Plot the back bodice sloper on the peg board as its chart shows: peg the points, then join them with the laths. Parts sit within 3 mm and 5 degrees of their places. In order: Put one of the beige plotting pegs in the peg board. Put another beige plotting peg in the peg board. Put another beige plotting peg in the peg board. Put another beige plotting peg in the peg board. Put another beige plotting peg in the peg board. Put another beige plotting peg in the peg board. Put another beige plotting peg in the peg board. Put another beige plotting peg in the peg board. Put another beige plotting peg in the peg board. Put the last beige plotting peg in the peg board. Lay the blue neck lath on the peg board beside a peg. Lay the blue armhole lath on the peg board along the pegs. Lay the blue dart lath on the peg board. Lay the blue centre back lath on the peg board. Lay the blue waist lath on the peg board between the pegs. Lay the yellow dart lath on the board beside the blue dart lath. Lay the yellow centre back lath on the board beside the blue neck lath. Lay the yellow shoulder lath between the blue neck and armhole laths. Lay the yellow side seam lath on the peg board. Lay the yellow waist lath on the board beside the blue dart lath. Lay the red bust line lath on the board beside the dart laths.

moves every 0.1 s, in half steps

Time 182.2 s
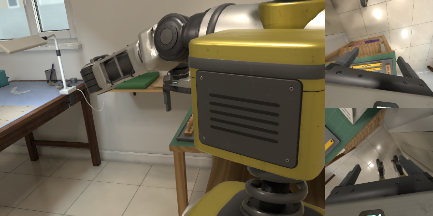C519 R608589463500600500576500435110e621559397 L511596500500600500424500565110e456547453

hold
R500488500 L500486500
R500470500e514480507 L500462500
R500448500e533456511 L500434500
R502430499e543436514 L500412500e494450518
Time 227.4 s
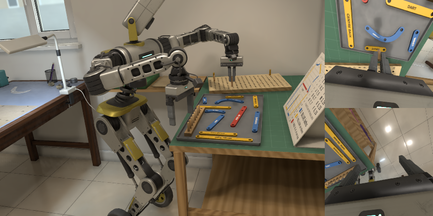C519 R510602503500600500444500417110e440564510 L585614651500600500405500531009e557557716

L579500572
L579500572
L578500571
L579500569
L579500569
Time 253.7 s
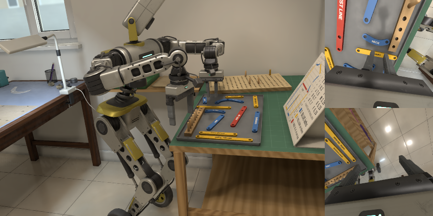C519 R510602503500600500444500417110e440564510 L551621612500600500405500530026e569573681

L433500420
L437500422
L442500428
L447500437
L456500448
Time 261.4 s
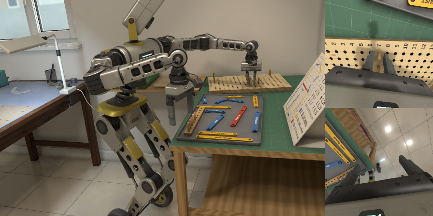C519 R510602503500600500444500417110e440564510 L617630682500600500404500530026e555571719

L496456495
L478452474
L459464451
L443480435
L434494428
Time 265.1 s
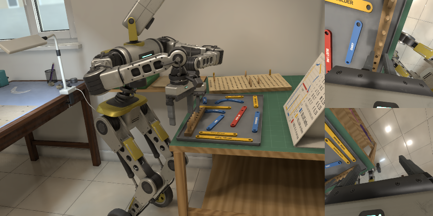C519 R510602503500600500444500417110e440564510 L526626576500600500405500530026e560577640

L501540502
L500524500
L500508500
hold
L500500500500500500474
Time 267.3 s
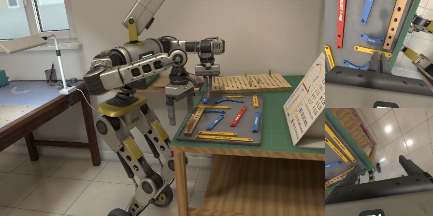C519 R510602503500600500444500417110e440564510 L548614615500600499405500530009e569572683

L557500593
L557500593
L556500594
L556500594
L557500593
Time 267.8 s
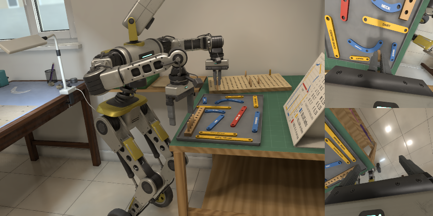C519 R510602503500600500444500417110e440564510 L564614641500600499405500530009e559570712

L557500593
L557500593
L557500593
L557500593
L556500594
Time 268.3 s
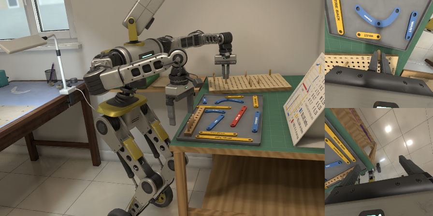C519 R510602503500600500444500417110e440564510 L579614667499600499405500530009e545566730

L556500594
L557500593
L557500593
L556500594
L556500591
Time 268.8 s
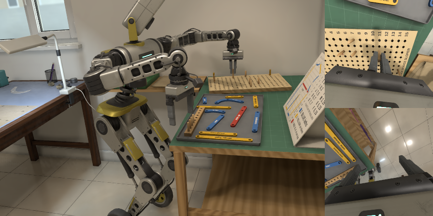C519 R510602503500600500444500417110e440564510 L595614693499600499405500530009e537563737

L555500590
L551504583
L542510572
L531524550
L519538529
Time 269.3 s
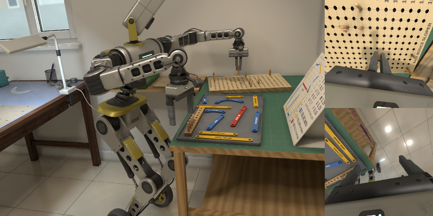C519 R510602503500600500444500417110e440564510 L606615713499600499405500530009e538564736

L509540514
L503532503
L499518498
L500506497
hold
hold
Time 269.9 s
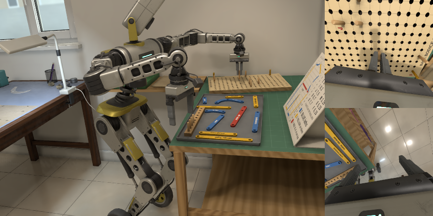C519 R510602503500600500444500417110e440564510 L608623715500600500405500530009e539564736

hold
L499508498
L499518496
L500522497
L502520499
L500522500
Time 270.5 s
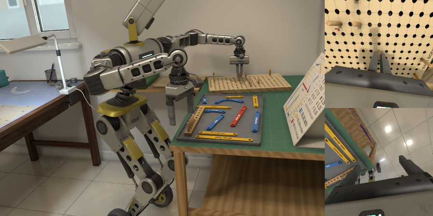C519 R510602503500600500444500417110e440564510 L608627715500600500405500530009e539565735

L499524498
L499516498
hold
L500500500500500500500
hold
L500500500500500500517
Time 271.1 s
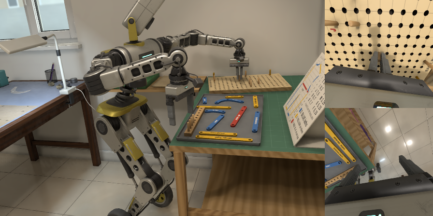C519 R510602503500600500444500417110e440564510 L608631715500600500405500530009e539565735

hold
hold
L500500500
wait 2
L500476500
L496454495
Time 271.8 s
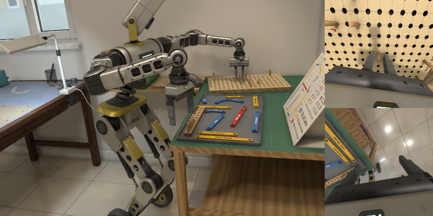C519 R510602503500600500444500417110e440564510 L608629715500600500405500530026e539565735

L483452470
L465464440
L454480421
L448494413
L444502409
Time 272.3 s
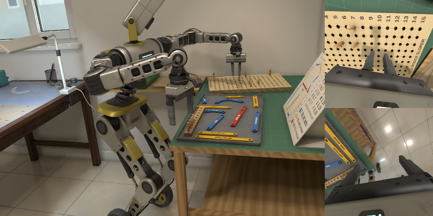C519 R510602503500600500444500417110e440564510 L598621698500600500405500530026e537563737

L446502407
L446500407
L446500407
L446502407
L447500409
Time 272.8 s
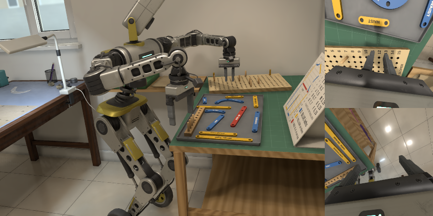C519 R510602503500600500444500417110e440564510 L583621673500600500405500530026e543566732

L445500410
L444500409e545520451
L446500407e549518440
L446500407
L446502407
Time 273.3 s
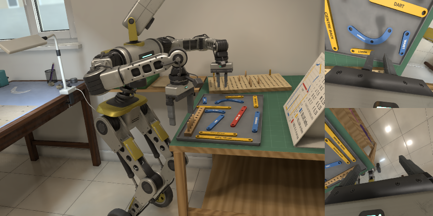C519 R510602503500600500444500417110e440564510 L569621647500600500405500530026e556572718

L447500409
L447500409
L444500409
L444500409
L446500407
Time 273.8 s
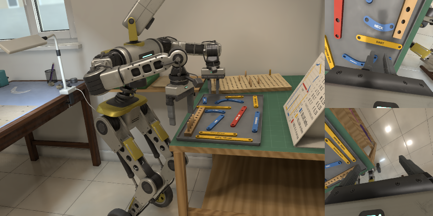C519 R510602503500600500444500417110e440564510 L555621624500600500405500530026e566579692

L447500409
L444500409e506488395
L444500409e500476398
L447498409e489486397
L448500410e480498402
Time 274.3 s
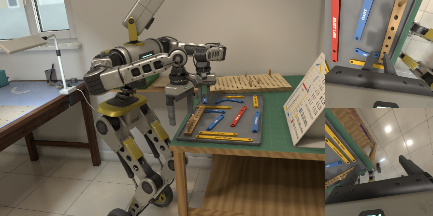C519 R510602503500600500444500417110e440564510 L539621596500600501405500530026e567577662

L448500413
L452500421
L458500428
L465500440
L472500451
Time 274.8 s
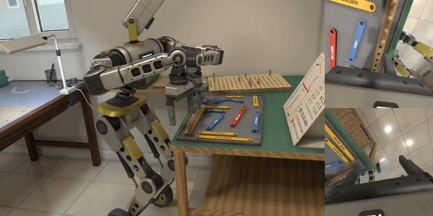C519 R510602503500600500444500417110e440564510 L528621577500600501405500530026e559576639

L479504463
L485506476
L493504488
hold
hold
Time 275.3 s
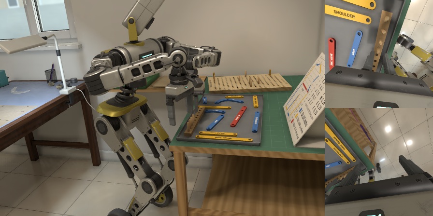C519 R510602503500600500444500417110e440564510 L524622569500600500405500530026e555576633

hold
hold
L500520500
L500540500
L500546500
L500540500
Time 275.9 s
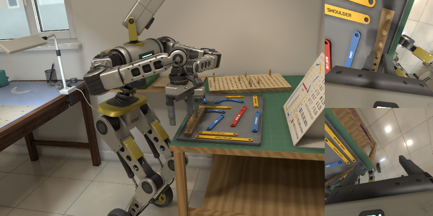C519 R510602503500600500444500417110e440564510 L524629569500600500405500530026e555579634

L500524500
hold
hold
L500500500500500500474
hold
